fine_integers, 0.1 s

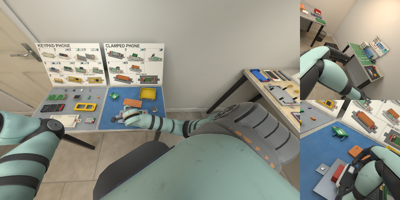R 401 -55 885, 18 33 -93, 88 -48 0, 33, tips 13 8 93, 13 70 93, 5 37 62. L 353 491 1366, 74 66 -17, 68 -70 21, 81, tips 13 10 103, 18 -89 104, 3 -89 105. Base. Head -31 53. Camera 76 -38 1459, 48 -31 -82, -51 -86 2
40051,-5545,88485,-25046,-14796,-4877,3299,1300,808,9254,1301,7047,9286,512,3688,6208,35346,49079,136615,-19424,-9938,-17793,8060,1269,1026,10333,1784,-8897,10428,340,-8946,10526,0,0,0,-5380,9238

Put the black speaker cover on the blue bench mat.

40049,-5560,88500,-25039,-14796,-4877,2813,1300,1308,9054,1301,6547,9186,514,3689,6219,35359,49100,136598,-19426,-9937,-17790,8060,1268,1025,10334,1784,-8896,10429,340,-8945,10527,0,1,-1,-5378,9238
